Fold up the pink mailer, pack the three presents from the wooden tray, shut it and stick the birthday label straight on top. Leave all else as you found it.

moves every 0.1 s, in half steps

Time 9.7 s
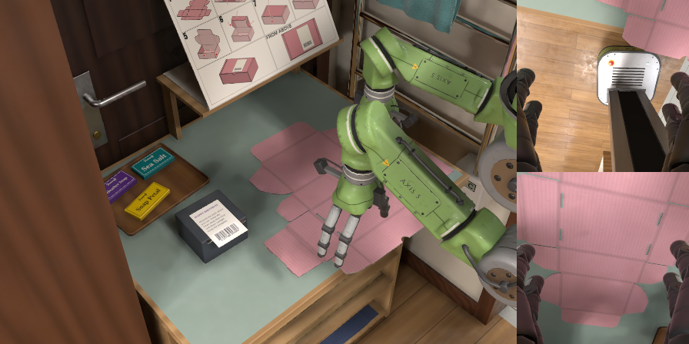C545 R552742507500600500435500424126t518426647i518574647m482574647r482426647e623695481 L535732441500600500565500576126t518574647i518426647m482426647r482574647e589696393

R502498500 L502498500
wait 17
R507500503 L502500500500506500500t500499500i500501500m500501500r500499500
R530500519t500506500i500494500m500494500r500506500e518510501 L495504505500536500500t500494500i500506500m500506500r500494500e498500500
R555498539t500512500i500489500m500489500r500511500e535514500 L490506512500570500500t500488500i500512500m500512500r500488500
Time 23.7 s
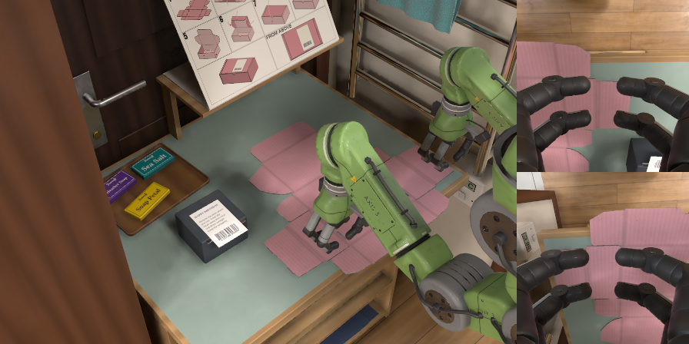C545 R593754508500600500422500438022t518481631i518519631m482519631r482481631e644719457 L528754454500600500421500438022t518519631i518481631m482481631r482519631e571717395

hold
hold
hold
hold
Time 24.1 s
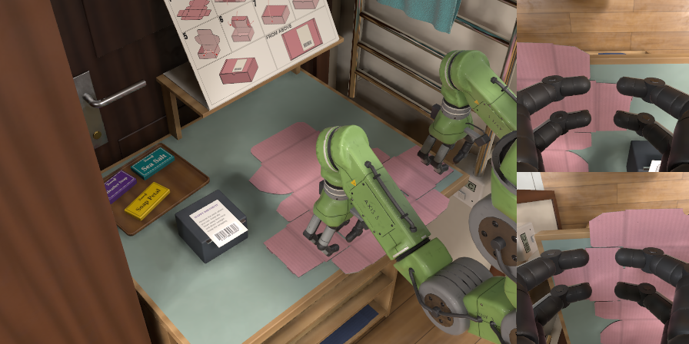C545 R593755508500600500422500438022t518481631i518519631m482519631r482481631e644720457 L529755454500600500421500438022t518519631i518481631m482481631r482519631e571719395

hold
R478502534504502511500e487510518 L478500538508500497500e476494528
R455504571508502523500e487508518 L454502577513500494500e455488555
R446506588511502529500e491496520 L443504595515498493500e446490564
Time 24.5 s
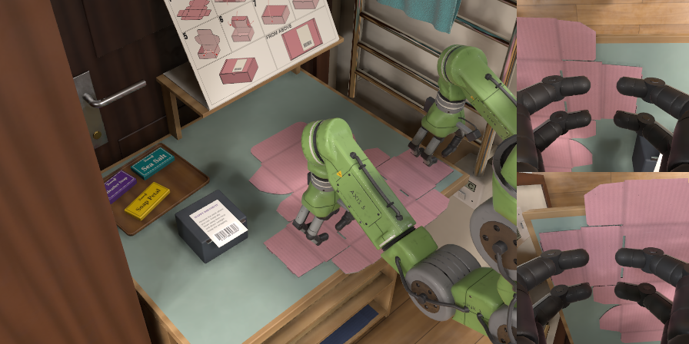C545 R587756517490599503421494439022t518481631i518519631m482519631r482481631e642721461 L523756465504600505421506439022t518519631i518481631m482481631r482519631e566717401

R445504591513504528500 L443504595517498495500
R446504586513504528500 L445504593520498497500
R450502584513504530500 L447502592520498497500
R451506581514504532500 L449506590519500495500
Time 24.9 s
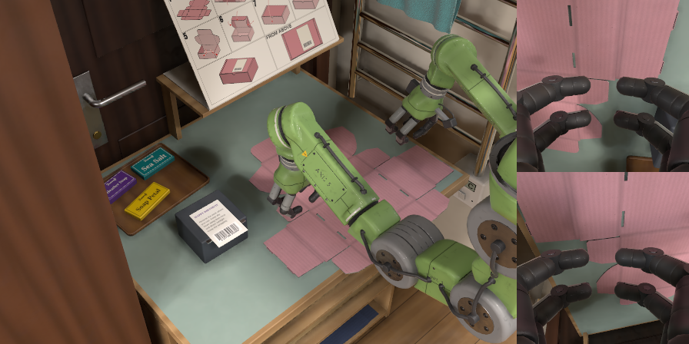C545 R576757534473596510422484440022t518481631i518519631m482519631r482481631e638721469 L512757483507599515422515439022t518519631i518481631m482481631r482519631e554715415

R451514580513504530500 L450514586519500495500
R462544561512504522500 L461546566516498497500
R476570539509504515500 L475576541510498500500
R490572514 L491578516
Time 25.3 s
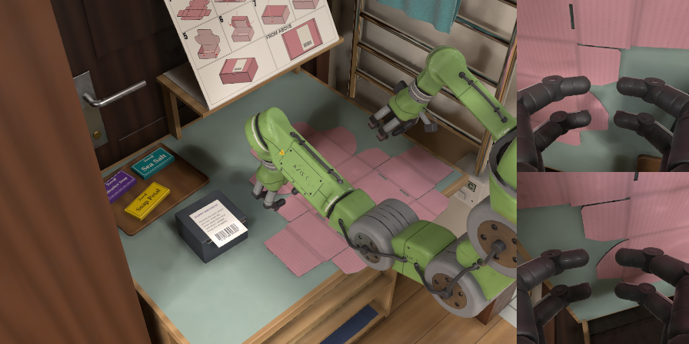C545 R567768549458589517423476440022t518481631i518519631m482519631r482481631e636724475 L503769499511596524423524440022t518519631i518481631m482481631r482519631e546714424

R500558500 L498562502
R503552495 L502554498
R504550497 L501550496
R500540498 L502540498
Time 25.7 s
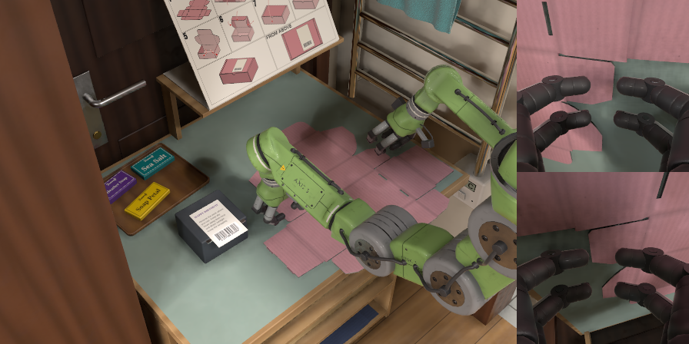C545 R567778549458589518423476440022t518481631i518519631m482519631r482481631e637728474 L503779499511596525423524441022t518519631i518481631m482481631r482519631e546718424

R500530500 L502530500
R502520498 L502518498
R503508495500500500500 L503510495
R507504485498498498500 L510502486
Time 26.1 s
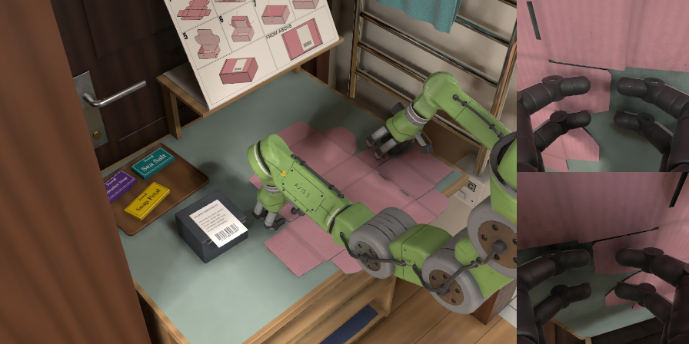C545 R567782549458589518423476440021t518482630i518519631m482519631r482481631e637729473 L503784499510596526423524440021t518519630i518481631m482481631r482519631e546719423

R510506474493498495500 L515500479
R499506472491498493500 L503492483
R483506474488496492500 L490482490
R474506476486496490500t500498501 L491466495
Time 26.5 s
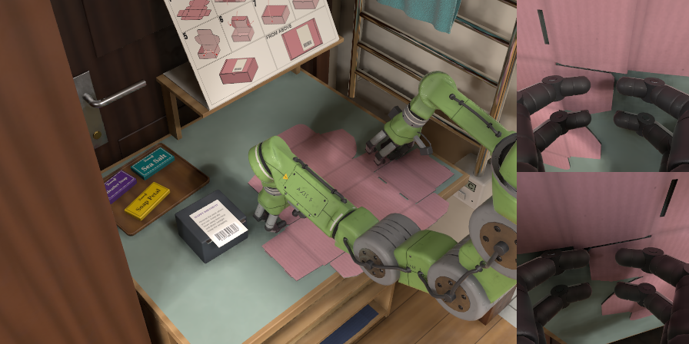C545 R566783544461591513424476440021t518482630i518519631m482519631r482481631e636728474 L504782496510596526423524440021t518519631i518481631m482481631r482519631e547720421

R472506476486496490500 L506456499
R474506476486496490500 L539468493492500503500
R476504478488496492500t500499502 L571486486483502507500
R487504484493498495500 L586498481479502508500
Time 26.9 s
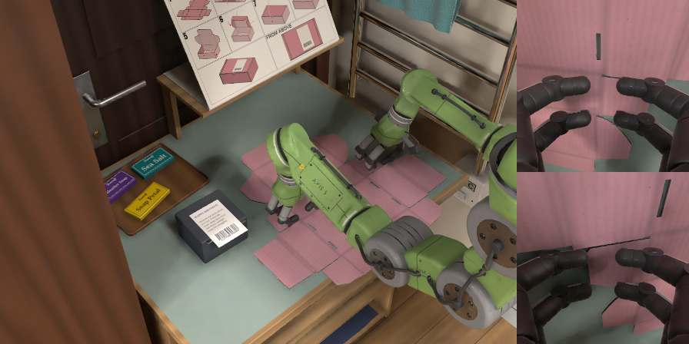C545 R560783539468595503424476440022t518480630i518519631m482519631r482481631e630724478 L513776494507598518422517439021t518519631i518481631m482481631r482519631e552721419

L588498483479502508500
L586500483477502508500
L582504484479500508500
L564528485483500505500
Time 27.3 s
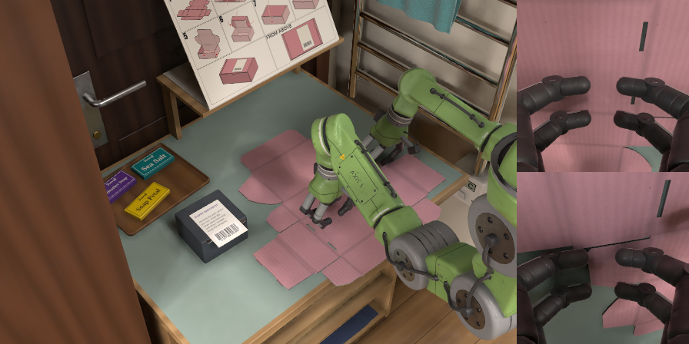C545 R560783539469595502424476440022t518481630i518519631m482519631r482481631e629723478 L531777490500600504421503438021t518519631i518481631m482481631r482519631e562722418

L543550489488502502500
R499504496 L521556494
Rt500500502 L506546499
L500526500
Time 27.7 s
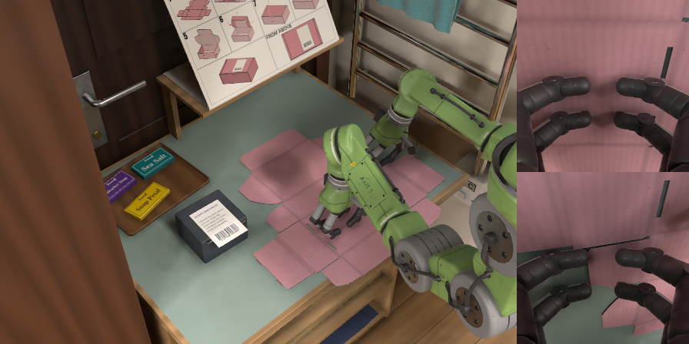C545 R560783539469595502424476440022t518481631i518519631m482519631r482481631e629723478 L534785489500600500421500439020t518518630i518482629m482482630r482518630e565724418

R499504496
hold
Lt500501502i500498502m500498502r500501502
R498506500
R493504517498500500500 Lt500501503i500498503
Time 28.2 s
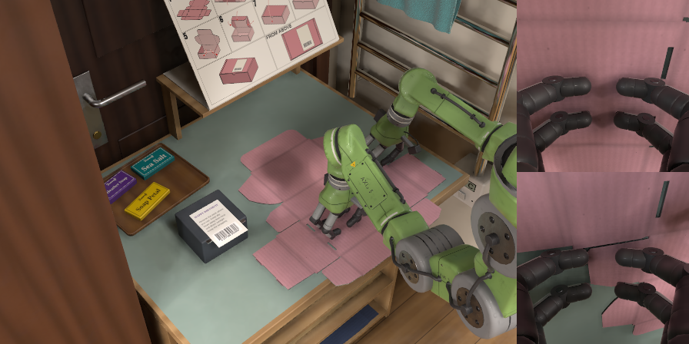C545 R560783539469595502424476440022t518481631i518519631m482519631r482481631e628723479 L534785489499600501421500439020t518519629i518482629m482482629r482519629e565724418

R487504533t501500500
R488504526t500499500 Li500497503
R493506507 Lm500497503r500502503
R493504495t500498501 Lt500502504i500497504
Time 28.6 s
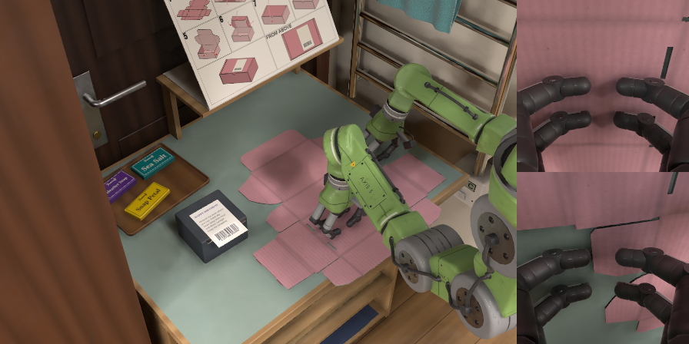C545 R558784543469595501424476440021t519482630i518519631m482519631r482481631e626720483 L534785489500600501421500439020t518518629i518482629m482482630r482518630e565724418

R490504492t500498501
R490504492
R491504493 Lr500503503
R491504493 Li500496504
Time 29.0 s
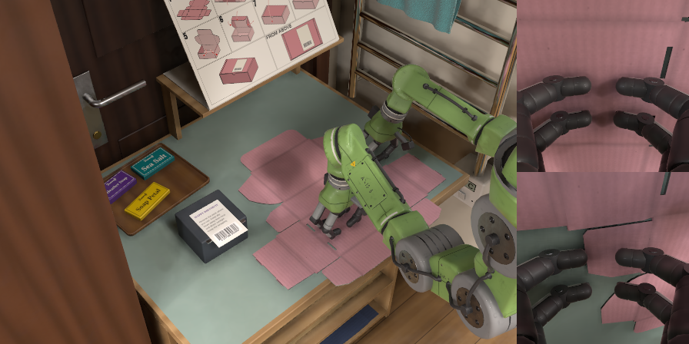C545 R557783542469595502424476440023t519480630i518519631m482519631r482481631e625720482 L534785489499600501421500439020t518518630i518482630m482482630r482518630e565724418

R493504495498498502500 Lm500496503
R495500495490498514500t500502501 Lt500503504
R495494497482500523500t500503501 Li500495504
R496490499476502528500
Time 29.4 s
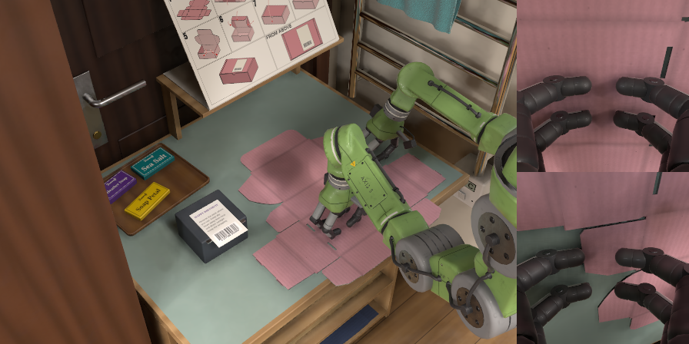C545 R556782542461592496427466441026t519477632i518519631m482519631r482481631e627720484 L534785489499600501421500439020t518518631i518482630m482482631r482518631e565724419

R496488499476502528500t500506499 Lt500503503r500503502
R495482497480500526500t499507498 Li500494503m500495502
R491478493482500523500t499509497 Lr500504502
R488476490487500517500t500510496
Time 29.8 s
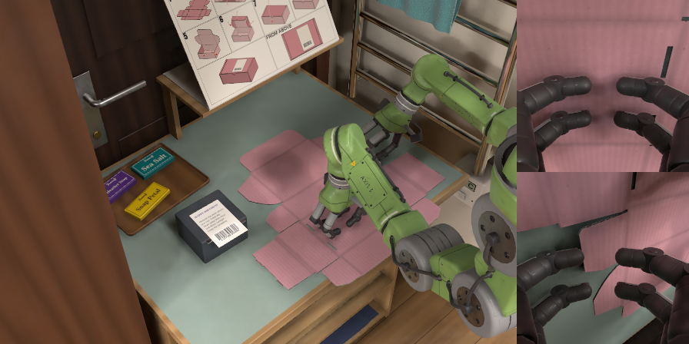C545 R556778542445582483434446448026t518476633i518519631m482519631r482481631e630719487 L534785489499600500421500439020t519519631i518482630m482482630r482519631e565724418

R485476486492500510500t500510496 Li500493504m500495503
R483480483t500508497
R485488486500502500500
R507516503508502488500t500501501 Li500492504m500495503
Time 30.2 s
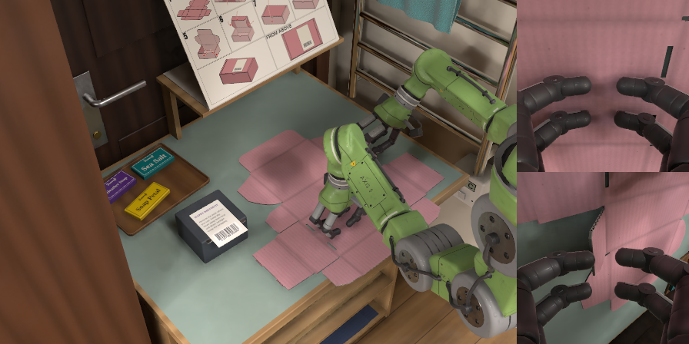C545 R554773541443580481436442449016t518487627i518519631m482519631r482481631e630719487 L534785489499600500421500439020t519519630i518482630m482481630r482519630e565724418

R526544520517500479500t500499503
R518550513520500476500t500497503 Lt499503504i500492504r500503503
R500538500519500479500t501496502 L503524493i500492504
R486522488t501496501 Lt499504504
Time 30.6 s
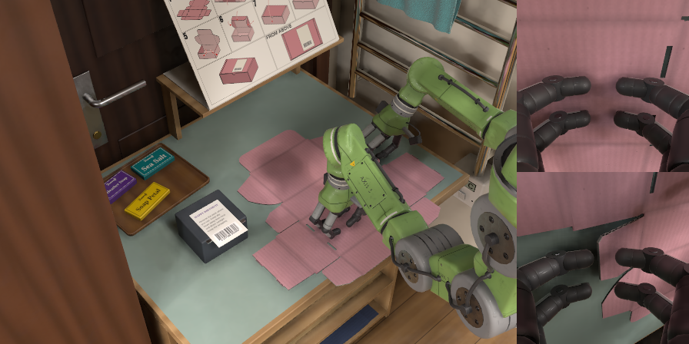C545 R558782543456589491429459443018t518485630i518519631m482519631r482481631e629720485 L534785489499600501421500439021t518518630i518482630m482481631r482519631e565724418

R481504485502502498500t500496501 Li500492504
R483494485490502510500 Li500492504
R483480487483500519500t500498501 Lt500505504
R479464485489500516500t500499500
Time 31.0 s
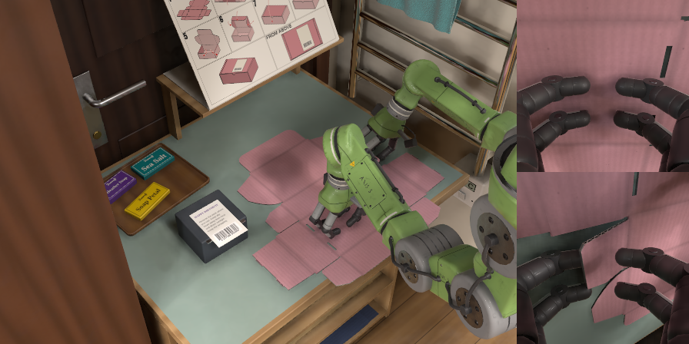C545 R554780540451587488431453445022t518481631i518519631m482519631r482481631e628720485 L534785489500600501421500439021t518518630i518481630m482481631r482519631e565724418

R472456478 Lr500504503
R460458466505500495500t500501499
R448466458512500486500
R437488450515500479500 Lt501505504
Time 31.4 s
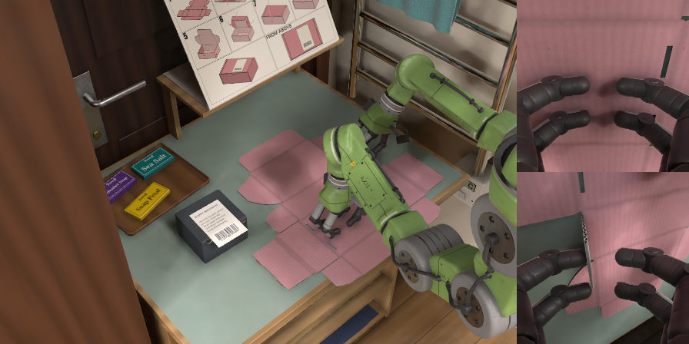C545 R546772534453588490430456444023t518480631i518519631m482519631r482481631e625718482 L534785489499600501421500439021t518518630i518481630m482481631r482519631e565724418

R430512445518500477500t500502499
R439542452518500477500
R453558463517500479500t500502500 Lm500496503
R474548478512500486500
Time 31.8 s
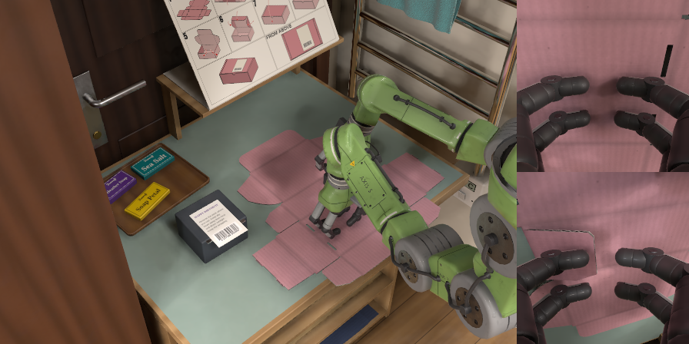C545 R534779524469595502424476440021t518481630i518519631m482519631r482481631e614716477 L534785490499600501421500439022t519519631i518480630m482480631r482519631e565724418

R495520495 Lt500506504
R516476511
R530440523498500502500t500499501
R548424541497500505500 Li500493505r500504502
